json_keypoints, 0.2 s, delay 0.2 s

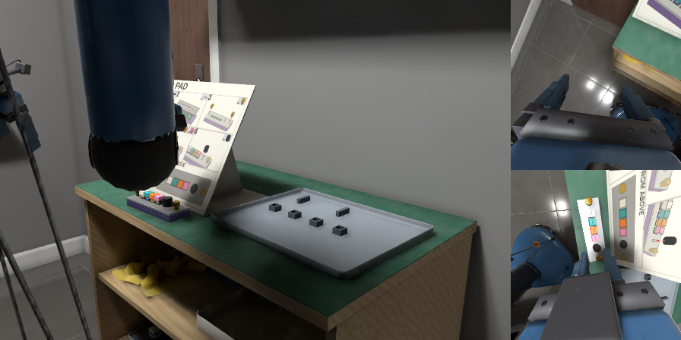R 439 -22 115, 28 16 -95, 90 -38 20, 30. L 444 350 148, 44 16 -88, -12 -96 -23, 94. Camera -311 -495 329, 91 32 -25, 33 -94 0
{"right": {"points": [405.5, -41.2, 229.1, 416.8, -12.7, 110.4, 461.5, -31.6, 120.5]}, "left": {"points": [391.3, 330.5, 253.9, 437.6, 294.8, 134.6, 451.1, 404.8, 161.3]}}

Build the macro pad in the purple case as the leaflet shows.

{"right": {"points": [369.0, -48.0, 246.3, 373.5, 0.0, 124.9, 463.5, -39.9, 156.5]}, "left": {"points": [391.1, 330.4, 253.9, 437.5, 294.7, 134.6, 451.0, 404.7, 161.4]}}
